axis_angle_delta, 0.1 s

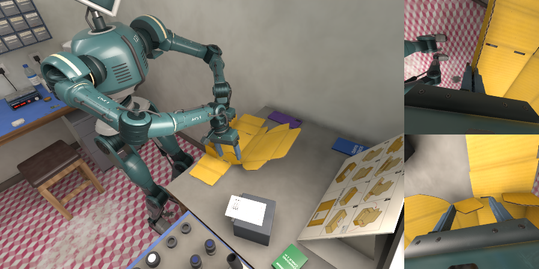R 515 -5 61, 24 -4 -97, -97 10 -24, 76. L 411 161 41, 0 -2 -100, 99 -13 0, 3. Base. Camera 792 -579 729, -43 63 -65, 87 47 -12

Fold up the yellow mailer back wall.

right position: -0.8 0.3 0.5; rotation: 0.15 0.99 0.05 9.9; gripper: 8.0
left position: 0.1 0.1 -0.4; rotation: 0.41 -0.05 0.91 1.1; gripper: 0.2
base: 0.0 0.0 0.0
